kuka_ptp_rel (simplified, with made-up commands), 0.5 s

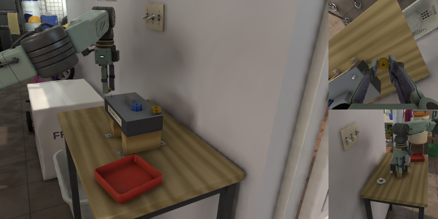R joints 47 110 -83 90 -70 97 -87, 754 10 910, 0 0 -100, 74 67 0, 27. Torso joints 556. Camera 263 -825 1214, 63 67 -38, 74 -67 3

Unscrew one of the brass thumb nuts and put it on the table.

PTP_REL {A1 -2.98, A2 -1.85, A3 -7.22, A4 1.80, A5 -2.03, A6 -7.29, A7 56.58}
GRIP(21.9)
